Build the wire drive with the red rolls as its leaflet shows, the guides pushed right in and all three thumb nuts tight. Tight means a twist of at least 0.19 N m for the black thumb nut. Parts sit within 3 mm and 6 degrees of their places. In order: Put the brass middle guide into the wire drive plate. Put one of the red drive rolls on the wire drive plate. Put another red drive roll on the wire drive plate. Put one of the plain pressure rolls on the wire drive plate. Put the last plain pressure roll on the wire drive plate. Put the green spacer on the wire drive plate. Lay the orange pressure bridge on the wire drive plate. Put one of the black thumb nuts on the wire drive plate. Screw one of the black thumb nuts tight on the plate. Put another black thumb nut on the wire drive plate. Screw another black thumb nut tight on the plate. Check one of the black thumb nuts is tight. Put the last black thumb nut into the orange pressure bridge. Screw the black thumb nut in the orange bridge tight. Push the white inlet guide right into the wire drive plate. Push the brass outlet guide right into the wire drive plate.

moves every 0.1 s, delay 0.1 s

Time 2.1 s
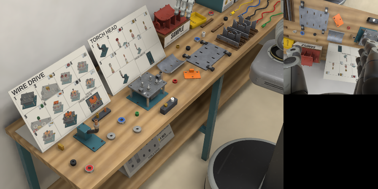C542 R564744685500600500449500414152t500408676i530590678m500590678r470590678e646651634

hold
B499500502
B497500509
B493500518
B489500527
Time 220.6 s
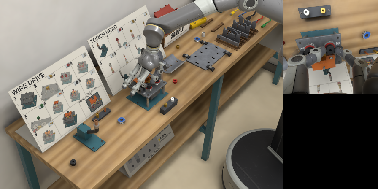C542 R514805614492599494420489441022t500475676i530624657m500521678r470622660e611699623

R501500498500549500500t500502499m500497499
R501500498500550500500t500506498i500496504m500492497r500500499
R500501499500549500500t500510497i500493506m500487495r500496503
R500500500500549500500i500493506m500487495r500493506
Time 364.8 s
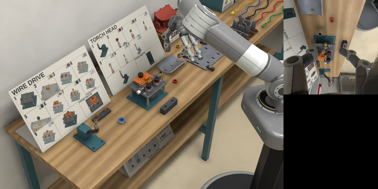C542 R545785648484597480577500436045t500465676i530625657m500533678r470624657e558693566

hold
hold
hold
hold
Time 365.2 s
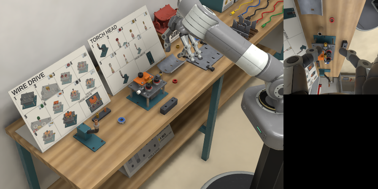C542 R545785648484597480577500436045t500465676i530625657m500533678r470624657e558693566

done
